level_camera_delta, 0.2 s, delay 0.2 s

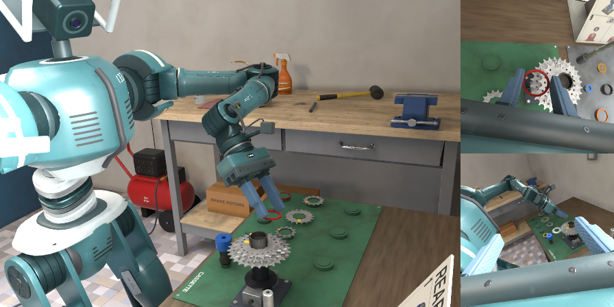R -297 146 554, 73 19 66, 66 6 -75, 110. L 50 375 726, 41 74 -53, -70 -12 -71, 39. Base. Camera 536, -3 33 94, 100 7 0

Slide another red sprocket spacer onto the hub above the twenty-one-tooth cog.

R500500500 L477502450498500501492 B500500500
